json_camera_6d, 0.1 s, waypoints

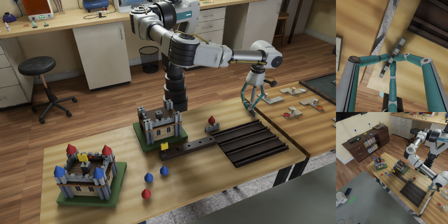R 396 -18 1143, 4 79 61, -97 18 -17, 4, tips 0 -11 199, 6 6 198, -5 6 198. Base. Camera 720, -4 -79 -61
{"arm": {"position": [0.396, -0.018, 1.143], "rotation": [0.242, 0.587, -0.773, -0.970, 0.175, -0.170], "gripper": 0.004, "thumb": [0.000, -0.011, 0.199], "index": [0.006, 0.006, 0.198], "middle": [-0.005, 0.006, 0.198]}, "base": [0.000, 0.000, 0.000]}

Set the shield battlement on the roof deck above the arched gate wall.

{"arm": {"position": [0.386, -0.064, 1.106], "rotation": [0.144, 0.601, -0.786, -0.989, 0.119, -0.090], "gripper": 0.000, "thumb": [0.000, 0.001, 0.195], "index": [-0.001, -0.003, 0.194], "middle": [0.002, -0.006, 0.194]}, "base": [0.000, -0.001, 0.000]}
